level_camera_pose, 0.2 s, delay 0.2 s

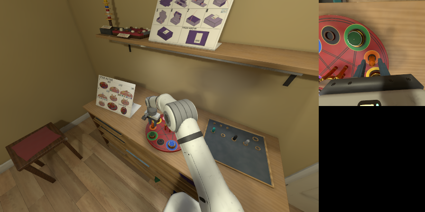R -52 684 577, -1 100 1, -87 -1 49, 36. Base. Camera 743, 0 65 76, 100 0 0
R487671394499600501413499549036 B500500500

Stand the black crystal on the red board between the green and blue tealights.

R492653393499600501413499549036
